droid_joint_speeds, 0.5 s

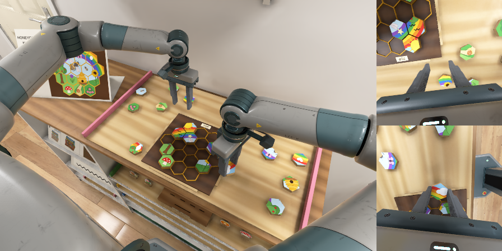R joints 91 39 -102 126 -96 81 13, 474 -156 62, -1 0 -100, -96 27 1, 45. L joints 89 26 -98 88 -90 82 -118, 658 121 63, -1 0 -100, 0 100 0, 56. Torso joints 728. Base. Camera 120 -238 674, 55 35 -76, 49 -87 -4

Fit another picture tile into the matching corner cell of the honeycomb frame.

[0.01, -0.32, 0.00, -0.47, 0.09, -0.04, -2.07, 0.73, -0.03, 0.03, 0.02, -0.43, 0.03, -0.01, -0.45, 0.56, 0.007, 0.000, 0.000, 0.000]
